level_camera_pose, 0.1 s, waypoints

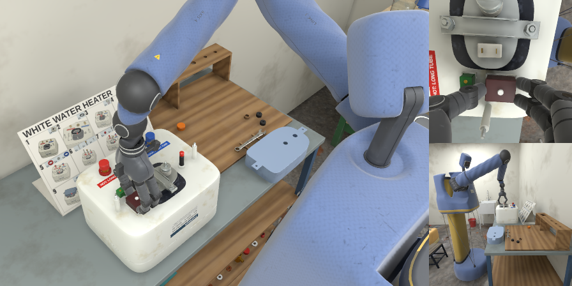R -150 879 679, -1 100 -2, 73 -1 -68, 43, tips 0 -33 176, 15 33 177, -15 32 178. Base. Camera 1113, 5 70 71, 100 -7 0
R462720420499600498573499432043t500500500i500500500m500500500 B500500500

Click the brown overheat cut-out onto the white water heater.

R463721420500600497573499432029t500529489i500477493m500477492 B500499500
